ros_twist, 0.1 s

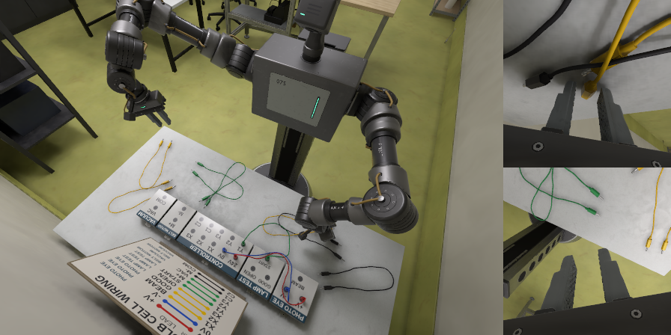R 409 -398 332, -19 21 -96, 50 -82 -28, 26. L 372 321 20, -35 42 -84, -77 -63 0, 26. Base. Camera 787 137 946, -49 -22 -84, -45 89 3

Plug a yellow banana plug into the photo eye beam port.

right_twist: {linear: {x: 0.000, y: 0.000, z: 0.000}, angular: {x: 0.00, y: 0.00, z: 0.00}}
right_gripper: {position: 0.026}
left_twist: {linear: {x: -0.001, y: -0.001, z: -0.006}, angular: {x: 0.00, y: 0.00, z: 0.00}}
left_gripper: {position: 0.000}
cmd_vel: {linear: {x: 0.000, y: 0.000}, angular: {z: 0.00}}
